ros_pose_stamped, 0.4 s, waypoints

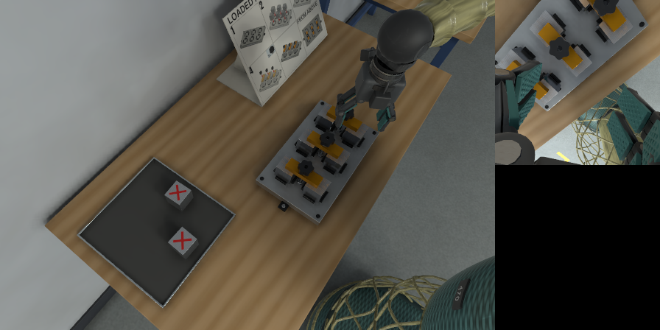R 518 -248 225, 0 1 -100, -89 -45 -1, 85. Base. Camera 497 288 855, 24 -40 -88, -84 -55 2
pose: {position: {x: 0.5176, y: -0.2481, z: 0.2253}, orientation: {x: -0.852, y: 0.523, z: 0.001, w: 0.005}}
gripper: {position: 0.0847}
base: {forward: 0.0000, left: 0.0000, turn_left: 0.000}

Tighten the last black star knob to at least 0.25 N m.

finished: true
